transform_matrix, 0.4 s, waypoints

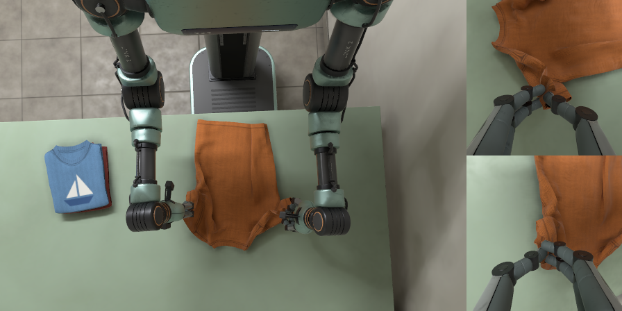R 507 -178 98, -1 27 -96, 11 96 27, 0, tips 0 -4 142, 12 4 144, -12 7 145. L 542 137 98, 0 -29 -96, -98 20 -6, 0, tips 0 7 144, 12 -7 146, -12 -8 146. Base. Camera 427 -31 1215, -6 1 -100, 5 100 1
right matrix: -0.994 0.108 -0.007 0.507 0.102 0.958 0.270 -0.178 0.036 0.268 -0.963 0.098; gripper: 0.000; thumb: 0.000 -0.004 0.142; index: 0.012 0.004 0.144; middle: -0.012 0.007 0.145
left matrix: -0.209 -0.978 0.004 0.542 -0.937 0.199 -0.288 0.137 0.281 -0.064 -0.958 0.098; gripper: 0.000; thumb: 0.000 0.007 0.144; index: 0.012 -0.007 0.146; middle: -0.012 -0.008 0.146
base: 0.000 0.000 0.000

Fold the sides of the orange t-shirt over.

right matrix: -0.999 -0.035 -0.005 0.514 -0.035 0.981 0.192 -0.207 -0.001 0.192 -0.981 0.090; thumb: 0.000 0.012 0.133; index: 0.012 -0.009 0.137; middle: -0.012 -0.009 0.138
left matrix: 0.059 -0.998 0.009 0.556 -0.969 -0.059 -0.239 0.149 0.239 0.005 -0.971 0.089; thumb: 0.000 -0.001 0.140; index: 0.012 -0.001 0.143; middle: -0.012 -0.001 0.143
